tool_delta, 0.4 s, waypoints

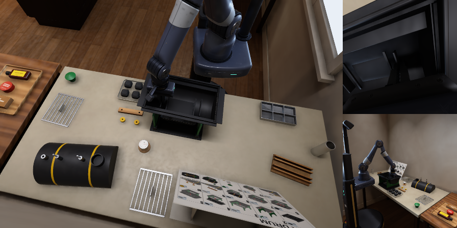R -31 767 478, 3 100 0, -98 3 20, 5. Base. Camera 1630, 1 88 47, 100 -1 0

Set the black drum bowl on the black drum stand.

R499502512509500500495 B500500500
